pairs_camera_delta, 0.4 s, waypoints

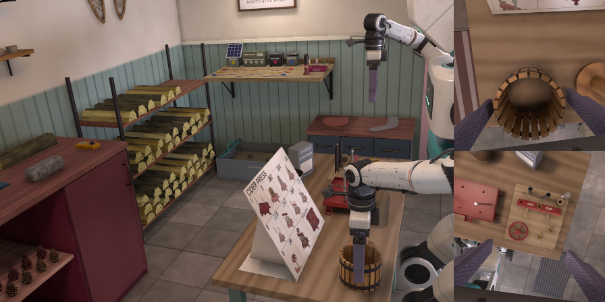R 547 -215 1672, 10 93 36, 32 -37 87, 128. L 353 293 1183, 10 93 36, 32 -37 87, 128. Base. Camera 1445, -9 -93 -36

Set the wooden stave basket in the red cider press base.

R: position x=+0 y=+0 z=+0 | L: position x=+0 y=+0 z=+0 rotation rx=+0.2 ry=-0.1 rz=+0.2 grip=-32 | base forward=+0 left=+0 turn_left=+0.0
